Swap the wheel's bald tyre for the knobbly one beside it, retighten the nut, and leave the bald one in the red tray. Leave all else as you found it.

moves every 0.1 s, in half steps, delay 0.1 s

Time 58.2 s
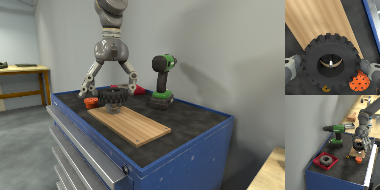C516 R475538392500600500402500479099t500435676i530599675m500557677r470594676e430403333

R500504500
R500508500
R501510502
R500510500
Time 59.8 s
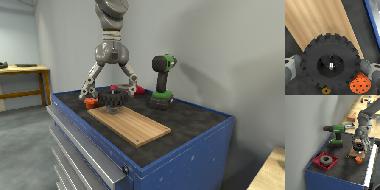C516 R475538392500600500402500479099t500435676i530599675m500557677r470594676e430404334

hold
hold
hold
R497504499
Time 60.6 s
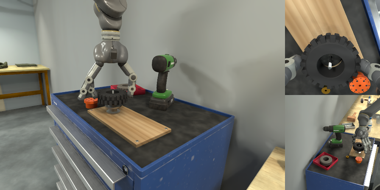C516 R474540392500600500402500479099t500435676i530599675m500557677r470594676e430404334

R502512499
R500514500
R500512500
R500508500
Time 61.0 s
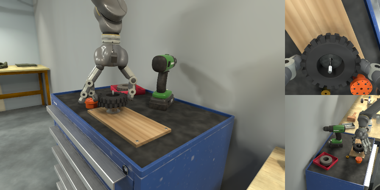C516 R474543392500600500402500479099t500435676i530599675m500557677r470594676e431405336

hold
hold
hold
R500504500t500510501m500486500
Rt500501500m500500501
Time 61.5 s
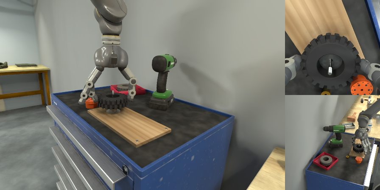C516 R474543392500600500402500479100t500434676i530599675m500557677r470594676e431405336

R500504500t500499500m500501500
R500502500t500497500m500502500
R500488500t500496501m500503500
R498470501t500492501i500507496m500509500r500509496
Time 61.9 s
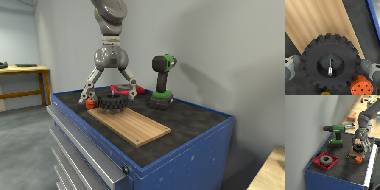C516 R474543392500600500402500479105t500431676i530599675m500559678r470594676e431405336

R490450507500496500500t500490500i500514491m500513500r500517491
R476444515500492500500t500493500i500518488m500510500r500517491
R453462535500490500500t500498499i500517487m500505500r500516489
R430488553498488501500t500502499i500513490r500515489
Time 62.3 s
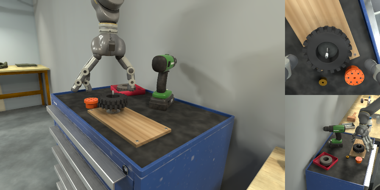C516 R469532396500600501403500474124t500423676i530616664m500571678r470612667e427402331

R421506561498488501500t500504500r500512491
R423518558500488500500t500503500i500504496
R439536544500488500500t500502500i500502499r500502498
R458554528500490500500r500501498
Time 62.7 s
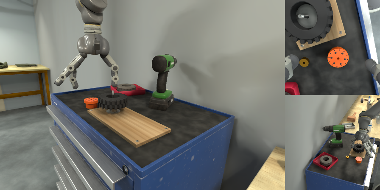C516 R453537408500600499406500465121t500427676i530623658m500571678r470623659e423405338

R477556517503492501500r500502498
R492542506503494501500r500504496
R500520500r500503497
Rr500505496
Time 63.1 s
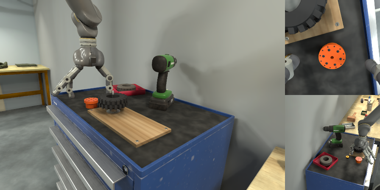C516 R450546410500600500408500461121t500427676i530624657m500571678r470621660e424408344

Rr500503497
hold
R499502498t500504500m500495500r500503497
R499514498t500512500m500487500e493506510
R499524498m500487500
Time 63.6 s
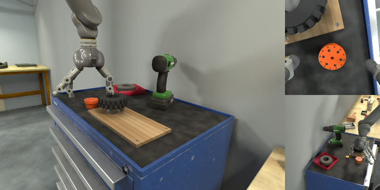C516 R450547410500600500408500461113t500431676i530624657m500566678r470621661e424409345

R500524500t500509500m500487500
R500518500t500505500m500487500
R500510500t500504500m500487500
Rt500506500m500488500
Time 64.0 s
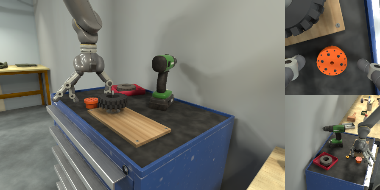C516 R450551410500600500408500461088t500439676i530624657m500550678r470621660e424410347

Rt500508500m500488500
Rt500510500m500488500
Rt500509500m500488500
Rt500511500m500488500
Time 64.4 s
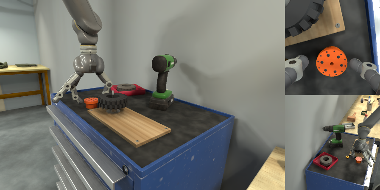C516 R450551410500600500408500461068t500447676i530624657m500538678r470621660e424410347

Rt500512500m500488500
Rt500512500m500489500
Rt500512500m500495500
Rt500502499m500496498
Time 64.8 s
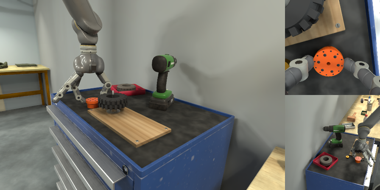C516 R450551410500600500408500461048t500457676i530624657m500528679r470621660e424410347

Rt500505499i500495504m500488496r500501499
Rt500508497i500493506m500480493r500496503
R500498500t500511498i500492506r500493506
R500482500t500513497i500492506m500481494r500493506
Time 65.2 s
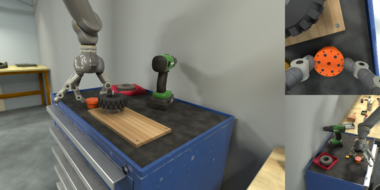C516 R450551410500600500408500461047t500457676i530620661m500527678r470617664e424410347

R502460499i500492506r500495504
R505436496i500492505r500495503
R509416491t500512498i500492505r500497502
R523408483i500492505r500498501
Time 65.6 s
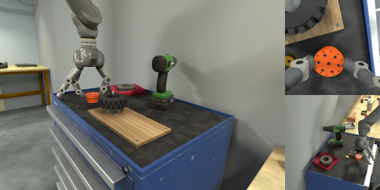C516 R451538410500600501408500461047t500457676i530609668m500527678r470609670e423405339

R537412471i500492505r500496503
R559438457i500492504
R574464446i500491504r500497502
R578486444i500493504r500501499
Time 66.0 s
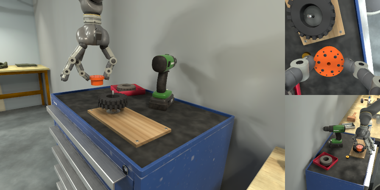C516 R460525402500600501408500461047t500457676i530600673m500527678r470606672e424400328

R570498447
R547514463
R526522481
R510518493
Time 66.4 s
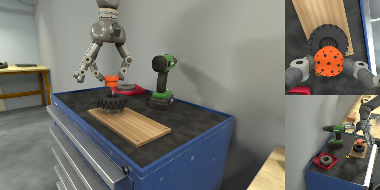C516 R473525392499600501408500461047t500457676i530595676m500527678r470603674e427400326

hold
hold
R500498500
hold
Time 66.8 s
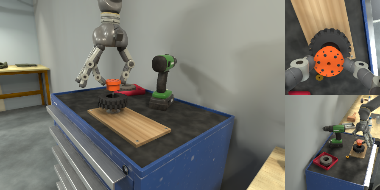C516 R474527392500600500408500461047t500457676i530595677m500527678r470603674e427400326

R500502500
R498504501
R498508501
R500512500
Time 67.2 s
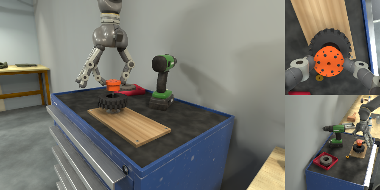C516 R474528392500600500408500461047t500457676i530595677m500527678r470603674e428400327

R500518500
R500522500
R500524500
R499522498
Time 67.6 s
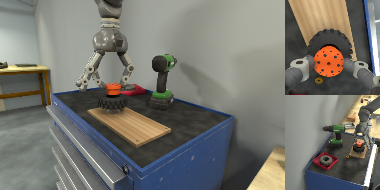C516 R474533392500600500408500461047t500457676i530595677m500527678r470603674e429402330

R499520498
R500516500
R500510500
hold
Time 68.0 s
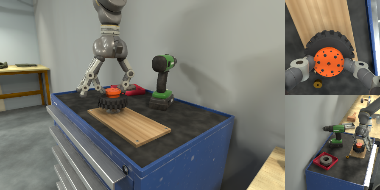C516 R474536392500600500408500461047t500457676i530595677m500527678r470603674e430403331

hold
hold
R500502500t500506499m500490497r500503498
R500504500t500499500m500499500r500501500
Rt500498500m500501500
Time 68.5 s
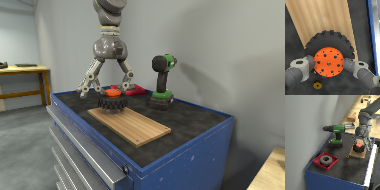C516 R474537392500600500408500461048t500457676i530595677m500528678r470602674e430403332

R500500500t500497500m500503500
R500490500t500497500m500504500
R503480501t500493500i500508496m500511500r500506496
R513476505t500495500i500517491m500512500r500514491
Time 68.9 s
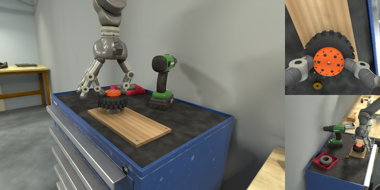C516 R474536392500600500408500461054t500454676i530595677m500531678r470603673e430402330

R524480509t500499500i500521487
R530492512t500503500i500519486r500512491
R527506511t500505500i500514489r500510492
R515514508r500508493
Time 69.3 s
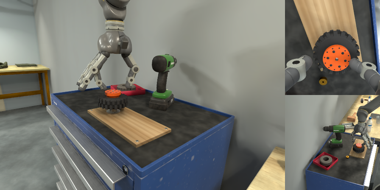C516 R480533394500600500408500461066t500453676i530619661m500542678r470619662e432403332

R504518503i500505496
R500514500i500502498r500503497
hold
hold
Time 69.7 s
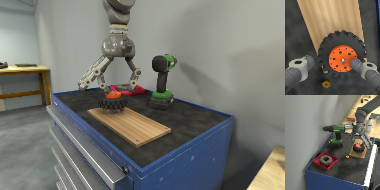C516 R480535394499600500408499461064t500455676i530624658m500542677r470624657e433404334

R500488500499500498500t500505500m500496501
R498474505
R489470529t500505500m500495500
R481476558t500501500m500499500e487508524
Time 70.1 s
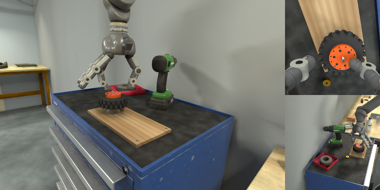C516 R479531397500600500408500461057t500459676i530624657m500538678r470624657e432404333

R475490583t500504499i500499501m500494499r500499501e490520544
R471504593t500503500i500501500m500498500r500501500
R472526591t500504499i500499501m500494499r500499501
R475548578t500501500i500501500m500500501r500500499
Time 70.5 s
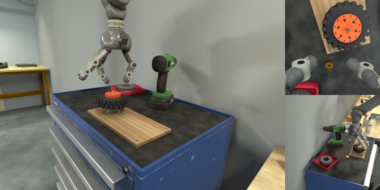C516 R473531416500600499408500461050t500462676i530625657m500535678r470625657e431410344

R482568555m500501500
R489576534r500504496
R495564513m500501500r500505496
R499546503
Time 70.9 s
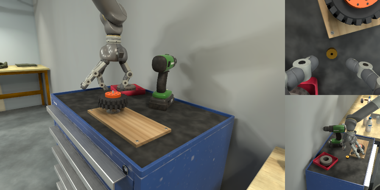C516 R471546425500600499408500461050t500462675i530625657m500535678r470621660e433419355

R501524497
Rr500501499
R500500500
hold
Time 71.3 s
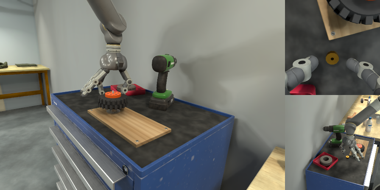C516 R471549425500600500408500461051t500462675i530625657m500536678r470625657e434420356

R500502500t500503500m500496500
R500512500t500504500m500495500
R500522500m500495500
R500522500t500504500m500495500
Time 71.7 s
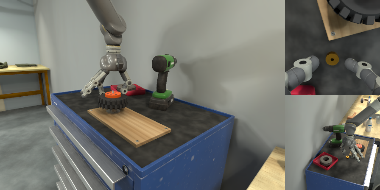C516 R471552425500600500408500461043t500465675i530625657m500531678r470625657e434421357

R500516500t500504500m500495500
R499510498t500504500m500495500
Rt500504500m500495500
R500500500t500504500m500495500
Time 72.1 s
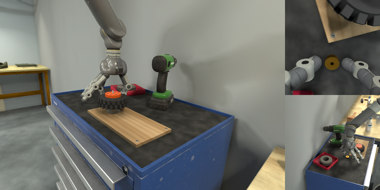C516 R471555425500600500408500461034t500469675i530625657m500526678r470625657e435422358

Rt500504500m500495500
Rt500504500m500495500
Rt500504500m500495500
Rt500504501m500499500
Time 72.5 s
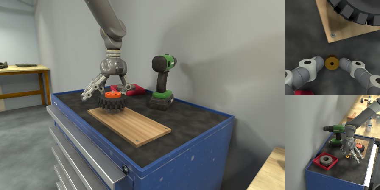C516 R471554425500600500408500461024t500474676i530625657m500521678r470625657e435422358

Rt500504501m500501500
Rt500501499i500499501m500495498r500499501
Rt500504498i500495505m500488496r500496503
R500498500t500507496i500493506m500482493r500493506
R500482500t500509497i500493506r500493506
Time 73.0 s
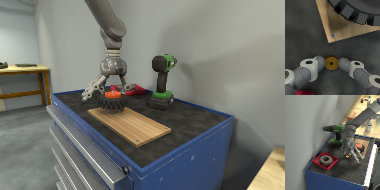C516 R471554425500600500408500461021t500474675i530621660m500518677r470621660e435422358

R499460498t500510497i500492506m500485495r500492506
R501434493i500492506r500492506e483470473
R502414486i500492506r500492506e480460461
R504408467i500492505r500492505e482452447
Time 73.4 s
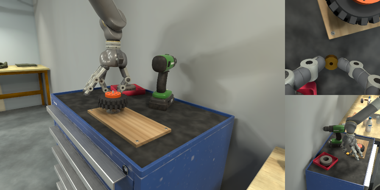C516 R471541423500600500408500461020t500475675i530612667m500518678r470612667e432416352

R508414446i500492505m500485494r500492505
R512440422i500492505r500494504
R513468406i500492504r500493504
R516490402
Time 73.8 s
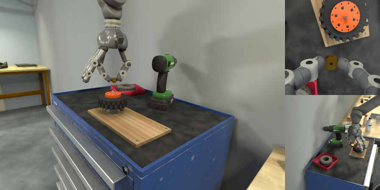C516 R473528407500600500408500461020t500475675i530603673m500518678r470604672e429405336

R515500409i500496502r500498501
R510514436i500495502r500498501
R504524467
R502518490
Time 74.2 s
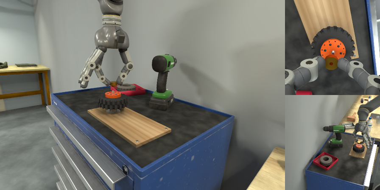C516 R475530393500600500408500461020t500475675i530596676m500518678r470600674e429401329

R501506497
hold
hold
R498504501
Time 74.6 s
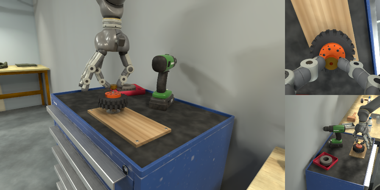C516 R475531392500600500408500461020t500475675i530595676m500518678r470600675e429401329

R496506500
R497506499
R500508500
R500510500
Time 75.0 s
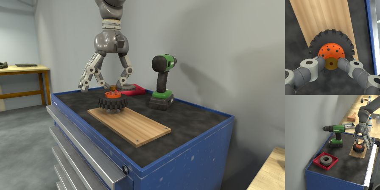C516 R475533392500600500408500461020t500475675i530595676m500518678r470600675e429402330

R500510500
R500506500
hold
hold
R500502500500544500500
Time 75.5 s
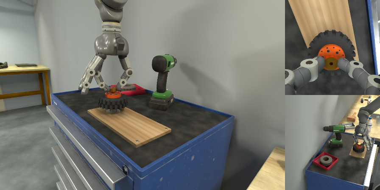C516 R475534392500600500408500461020t500475675i530595676m500518678r470600675e429402331

R500500500500588500500
R500500500500602500500
R500502500500602500500
R500500500500604500500e475504516
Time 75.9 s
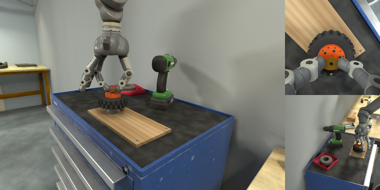C516 R475534392500600500402500522020t500475675i530595676m500518678r470600675e426403333

R500500500500604500500
R499502498500572500500
R501500497500528500500
hold
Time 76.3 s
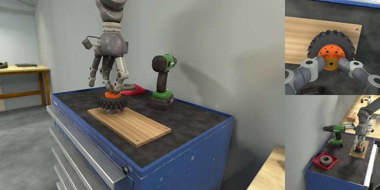C516 R475534393500600500434500575020t500475675i530595676m500518678r470600675e423403335

hold
R499502498t500506498m500491497r500499500
R499504498t500501500m500498500r500499500
Rt500499500m500501500r500501500
R495504498500498500500t500497500m500502500r500501500
R476504500500492500500t500496500m500503500
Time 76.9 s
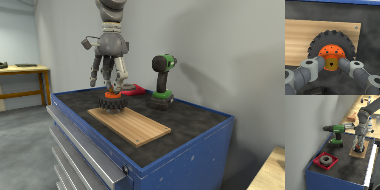C516 R475534393500600500434500575023t500474675i530595676m500520678r470600675e423403335

R455502503500484500500t500494500i500505497m500508500r500504498
R450498510500480500500t500494500i500516491m500508500r500513492
R452498525500478500500t500497500i500517491r500518488
R463500548500478500500i500521487r500516489
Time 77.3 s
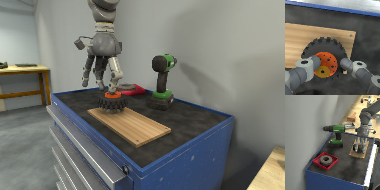C516 R467534393500600500426500567041t500463676i530604671m500527678r470607671e420402333

R479500563500480500500t500503499i500515489r500510492
R519500551502478499500t500505499i500511491r500508493
R557502522500476500500
R558500488501478502500t500502500
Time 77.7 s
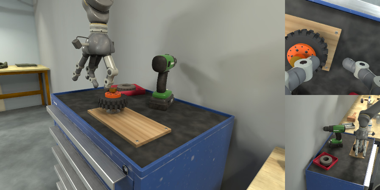C516 R467534403500600499416501554037t500469675i530623658m500529678r470619662e422405339

R541498465503480501500i500502499
R521500455502480499500t500498501r500505496
R504500447500480500500t500497502
R482498451500482500500r500504496
